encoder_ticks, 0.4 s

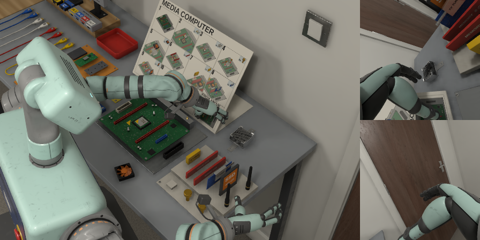R joints 1 13 -12 143 11 -72 111, 440 -177 257, 72 60 -34, 67 -74 11, 81, tips 13 -10 103, 18 89 104, 3 90 105. L joints 34 45 -30 91 58 -58 -2, 580 258 83, 33 22 -92, -70 71 -9, 71, tips 13 2 105, 18 -81 106, 3 -83 105. Torso joints 290. Base. Camera -85 -733 1306, 34 61 -72, 88 -48 1
2054,2201,1912,3679,2169,1231,3313,81,13,-10,103,18,89,104,3,90,105,2433,2563,1710,3087,2707,1391,2025,71,13,2,105,18,-81,106,3,-83,105,290,0,0,2048

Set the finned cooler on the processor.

2054,2202,1912,3680,2169,1231,3313,81,13,-10,103,18,89,104,3,90,105,2561,2510,1630,2918,2832,1467,1729,65,13,-4,105,18,-78,106,3,-80,105,290,0,0,2048
